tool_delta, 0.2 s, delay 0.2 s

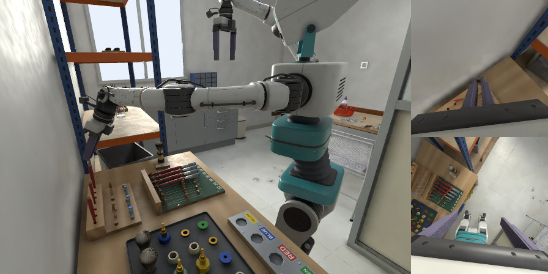R 95 -22 1067, 0 100 0, 62 0 78, 128. L -458 326 713, -50 87 0, -1 0 100, 10. Base. Camera 1316, -1 34 94, 100 2 0

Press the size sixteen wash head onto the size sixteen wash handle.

R500500500 L494500510500500500490 B500500500
